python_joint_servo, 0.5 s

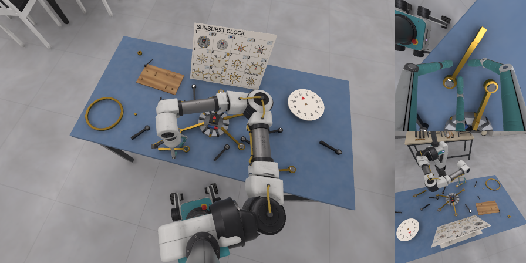R joints 95 22 -88 109 -91 92 -81, 415 36 848, 0 0 -100, 98 -21 0, 38, tips 0 -25 199, 22 13 200, -22 13 199. Torso joints 254. Base. Camera 142 -17 1752, 35 -8 -93, -22 -98 0
arm.servo_j([1.660, 0.388, -1.533, 1.902, -1.596, 1.611, -1.419])
arm.gripper.move(0.038)
arm.move_thumb(0.000, -0.025, 0.199)
arm.move_index(0.022, 0.013, 0.200)
arm.move_middle(-0.022, 0.013, 0.199)
torso.move(0.254)
base.move(0.000, 0.000, 0.000)

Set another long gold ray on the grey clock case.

arm.servo_j([1.638, 0.390, -1.549, 1.902, -1.624, 1.592, -1.420])
arm.gripper.move(0.037)
arm.move_index(0.023, 0.013, 0.200)
arm.move_middle(-0.023, 0.013, 0.199)
